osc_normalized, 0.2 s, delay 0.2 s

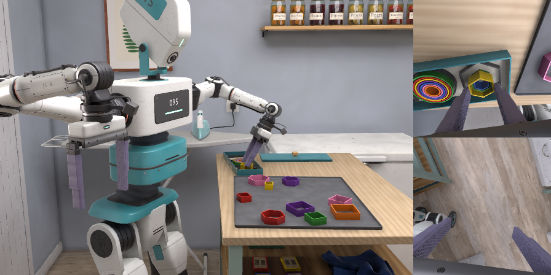R 308 -522 1096, 0 0 -100, 0 -100 0, 128. L 186 502 908, -36 -27 -89, 61 -79 -1, 49. Base. Camera 975 -1213 1418, -49 85 -21, 87 50 -1

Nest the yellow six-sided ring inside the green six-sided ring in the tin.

[0.000, 0.000, 0.000, 0.000, 0.000, 0.000, -1.00, 0.001, 0.000, -0.007, 0.000, 0.000, 0.000, -0.01, 0.000, 0.000, 0.000]
